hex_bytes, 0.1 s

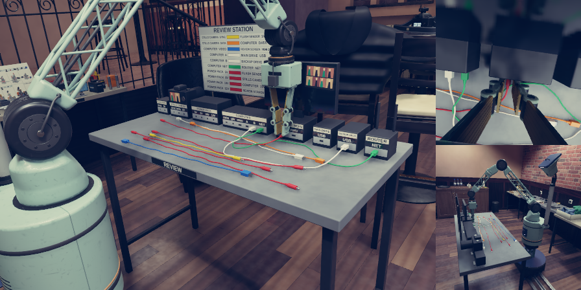R 207 413 1210, 0 100 0, 74 0 -68, 19. Base. Camera 466, -3 36 93, 100 8 0

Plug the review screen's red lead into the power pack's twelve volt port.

76979578B800800800E4B800800800
